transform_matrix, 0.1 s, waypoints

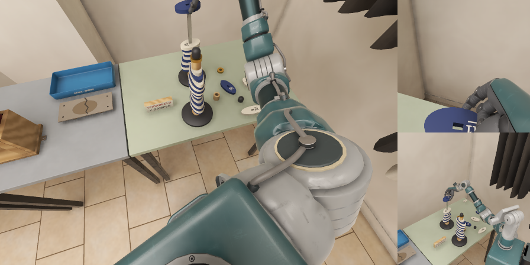R 677 -390 344, 18 45 -88, 93 -36 1, 35, tips 15 12 124, 15 81 125, 7 44 63, -10 42 56, -22 42 51. Base. Head -34 63. Camera 106 -41 652, 37 -25 -89, -57 -82 0
matrix: 0.311 0.933 0.180 0.677 0.818 -0.359 0.449 -0.390 0.484 0.007 -0.875 0.344; gripper: 0.035; thumb: 0.015 0.012 0.124; index: 0.015 0.081 0.125; middle: 0.007 0.044 0.063; ring: -0.010 0.042 0.056; little: -0.022 0.042 0.051
base: 0.000 0.000 0.000
head: -0.601 1.101

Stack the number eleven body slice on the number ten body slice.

matrix: 0.280 0.947 0.160 0.677 0.829 -0.322 0.457 -0.393 0.484 0.005 -0.875 0.339; gripper: 0.020; thumb: 0.016 0.034 0.121; index: 0.017 0.060 0.122; ring: -0.011 0.043 0.056; little: -0.021 0.041 0.051
base: 0.001 0.000 0.000
head: -0.588 1.099
